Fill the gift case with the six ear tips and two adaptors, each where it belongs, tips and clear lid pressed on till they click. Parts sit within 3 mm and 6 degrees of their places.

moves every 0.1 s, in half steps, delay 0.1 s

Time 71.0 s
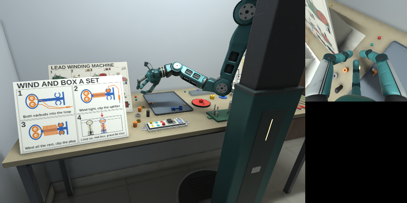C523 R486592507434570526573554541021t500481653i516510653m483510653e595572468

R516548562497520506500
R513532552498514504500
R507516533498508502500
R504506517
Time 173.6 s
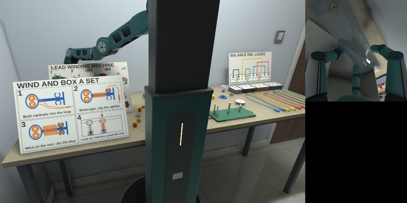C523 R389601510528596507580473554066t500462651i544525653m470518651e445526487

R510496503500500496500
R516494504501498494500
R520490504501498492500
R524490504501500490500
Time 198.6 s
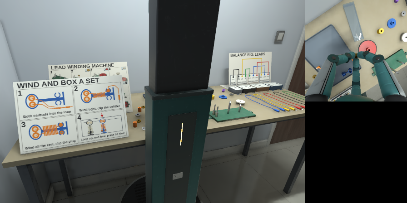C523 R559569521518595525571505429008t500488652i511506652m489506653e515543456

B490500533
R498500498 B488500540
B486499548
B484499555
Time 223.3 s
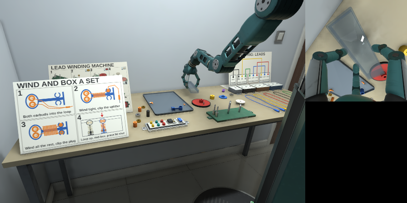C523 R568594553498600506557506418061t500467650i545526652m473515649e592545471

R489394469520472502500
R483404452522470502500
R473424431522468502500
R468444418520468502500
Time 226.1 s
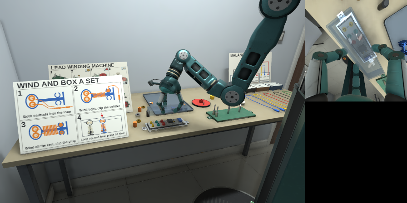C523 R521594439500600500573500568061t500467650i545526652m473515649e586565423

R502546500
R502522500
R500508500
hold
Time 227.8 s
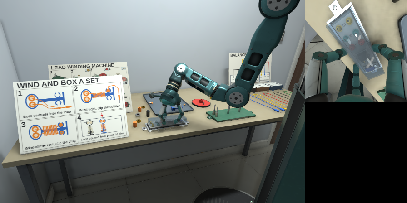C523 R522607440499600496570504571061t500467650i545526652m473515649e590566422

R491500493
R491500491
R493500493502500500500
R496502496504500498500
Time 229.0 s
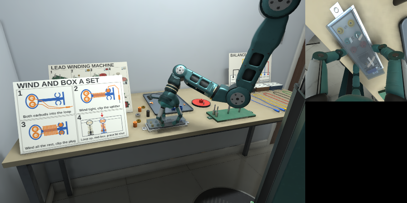C523 R521608439499600502571499570061t500467650i545526652m473515649e591566421

R500504500
R500508502
R500512502
R500516502
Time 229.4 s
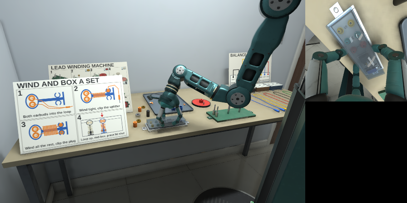C523 R520609439499600502571499570061t500467650i545526652m473515649e591566421

R500520502
R500522502
R500520502
R500520502
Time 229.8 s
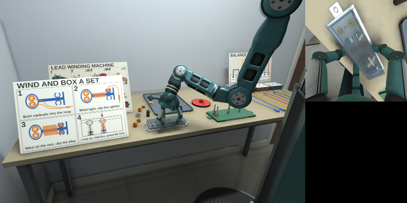C523 R521609438498600503571499570061t500467650i545526652m473515649e591566420

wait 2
R500510502
R500500502t500508498
R500500502t500500501i477487496m503498500
Rt500485502i493496500m487507503
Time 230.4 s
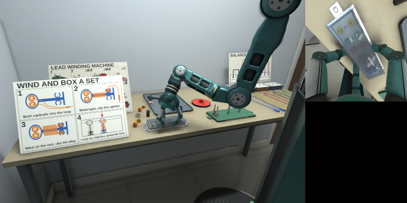C523 R521609439499600503571499570061t500467650i545526652m473515649e591566421

Rt500475502i505503500m477514503
R500502500t500474501i507504500m474515502
Rt500483500i508505500m481511500
Rt500495500i505503500m493504500
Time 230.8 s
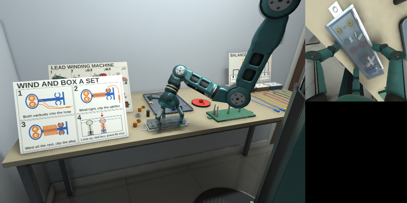C523 R521609439500600502571499570102t500440652i551529653m449529652e591566421

Ri501501500
R500498500t500500501i501500500m500500501
R500488500m499500500
R500474500t500499500
R502452500502500504500
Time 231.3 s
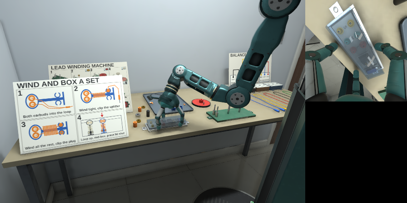C523 R521607439500600502571499570106t500439653i553530653m447531653e590566421

R504434498503498510500
R512428497506500521500
R519432496507500529500
R525436492507500531500
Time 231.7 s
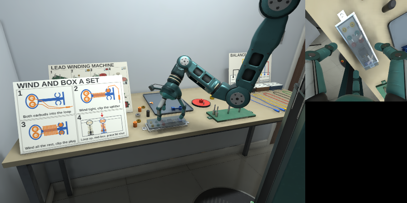C523 R522594438489599505571505571106t500438652i553530653m447531653e594567419

R527442491507500531500
R529450493507500527500
R527458493506500523500
R519472494
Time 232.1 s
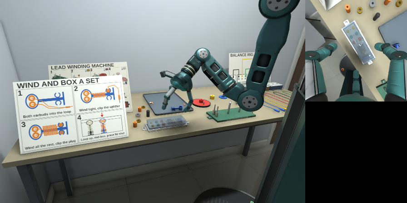C523 R527582437468594510568516571106t500438652i553530653m446531653e605567413

R510486497501500506500
R502494500
hold
hold
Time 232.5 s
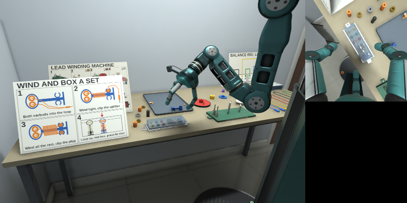C523 R529579436464592511567518572106t500438652i553530653m446531653e606567412

hold
hold
hold
hold
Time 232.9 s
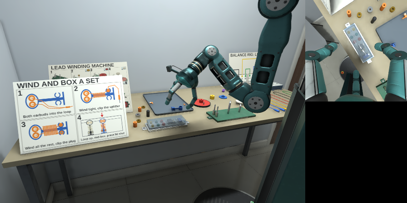C523 R529579436464593511568518572106t500438652i553530653m446531653e606567412

hold
hold
hold
hold
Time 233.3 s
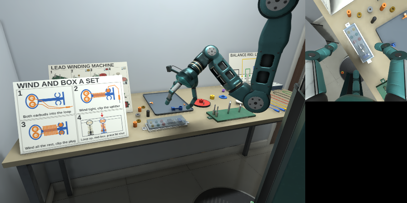C523 R529579436464593511568518572106t500438652i553530653m446531653e606567412

done
